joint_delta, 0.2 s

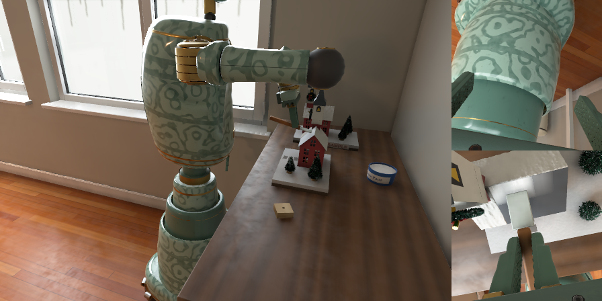R joints 98 19 -95 126 -142 114 84, 364 -47 999, 25 -6 -97, -25 -97 0, 13. L joints -42 18 14 93 -136 78 -149, 45 292 626, -1 -58 -82, 100 0 -1, 110. Torso joints 339. Base. Camera 203 -1008 1323, -7 91 -41, 100 9 1

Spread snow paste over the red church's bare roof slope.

R499504499503500500500488 B500500500
